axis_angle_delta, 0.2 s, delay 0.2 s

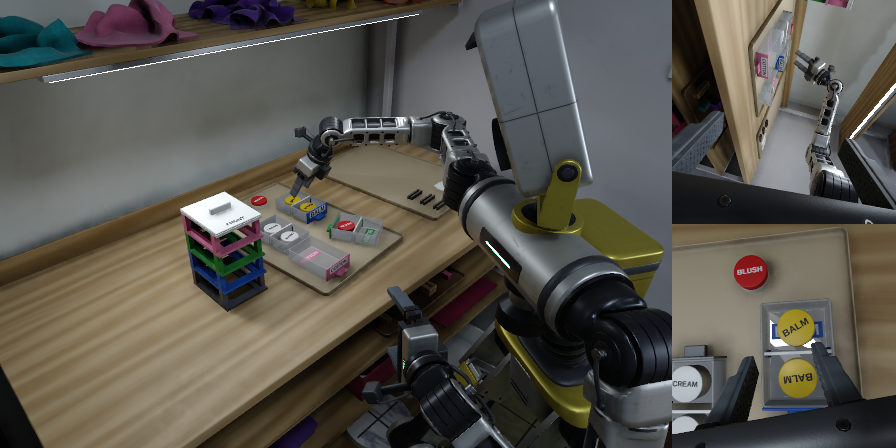R 311 -657 89, 34 -33 -88, -70 -71 0, 52. L 265 -27 146, 0 -99 -17, 0 -17 99, 110. Base. Camera 521 558 738, -21 -82 -53, -97 24 1

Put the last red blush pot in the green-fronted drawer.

right position: 8.6 -5.5 0.0; rotation: 0.00 0.03 1.00 17.7; gripper: 5.8
left position: 0.0 0.0 0.0
base: 0.0 0.0 0.0
